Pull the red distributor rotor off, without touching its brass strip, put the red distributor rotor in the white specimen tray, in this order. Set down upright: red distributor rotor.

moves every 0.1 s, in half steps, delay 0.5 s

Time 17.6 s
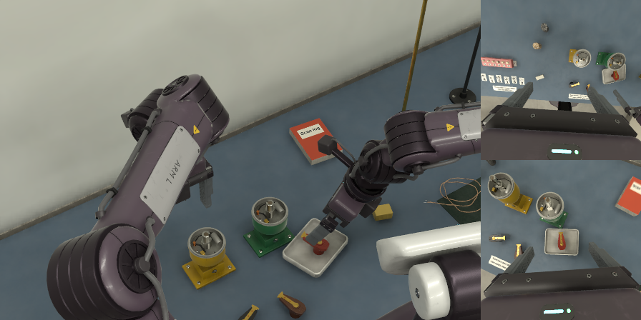C548 R534776462465591521552500586110e629688440 L470740434500600500585500552110e464665357

hold
hold
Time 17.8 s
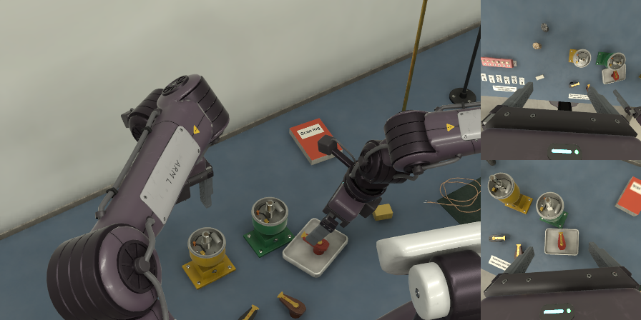C548 R534776462465591521552500586110e629688440 L470740434500600500585500552110e464665357

done
